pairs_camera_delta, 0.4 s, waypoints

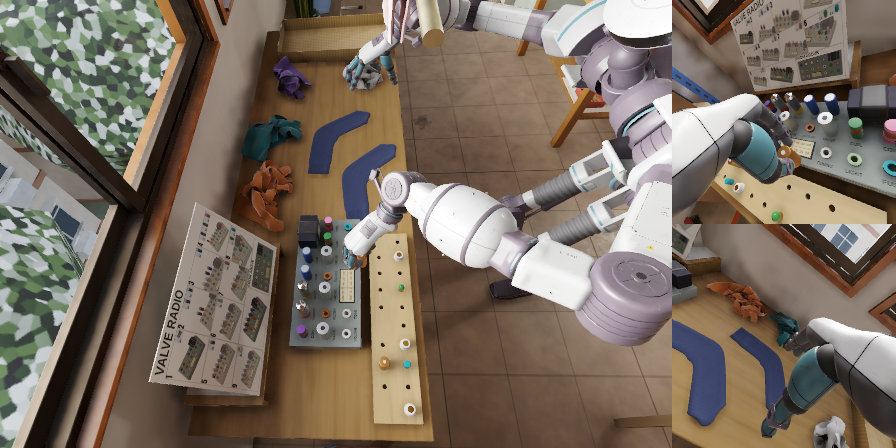R 126 -479 1220, 7 51 86, -100 7 4, 119, tips 21 -14 152, 30 130 154, 6 130 155. L 71 85 998, 7 51 86, 77 -58 28, 19, tips 21 -38 153, 34 -76 154, 8 -77 154. Base. Camera 1867, -7 -51 -86

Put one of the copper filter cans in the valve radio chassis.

R: position x=+0 y=+0 z=+1 rotation rx=-0.1 ry=+0.1 rz=+0.0 | L: position x=-96 y=+13 z=-1 rotation rx=+0.0 ry=+0.2 rz=+0.4 grip=-15 thumb thumb_x=+1 thumb_y=-11 thumb_z=-3 index index_x=-1 index_y=+6 index_z=-2 middle middle_x=+0 middle_y=+4 middle_z=-2 | base forward=+0 left=+0 turn_left=+0.0
